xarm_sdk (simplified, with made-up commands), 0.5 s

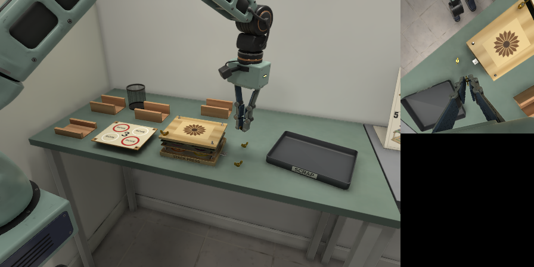R 561 -277 113, 0 0 -100, 26 96 0, 11. Base. Camera -114 -443 478, 79 35 -51, 41 -91 1
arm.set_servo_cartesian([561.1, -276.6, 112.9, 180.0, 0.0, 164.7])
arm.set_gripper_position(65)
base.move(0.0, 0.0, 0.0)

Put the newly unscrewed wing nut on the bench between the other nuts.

arm.set_servo_cartesian([558.8, -281.9, 57.8, 180.0, -0.1, 143.9])
arm.set_gripper_position(0)
base.move(-0.1, 0.0, 0.0)
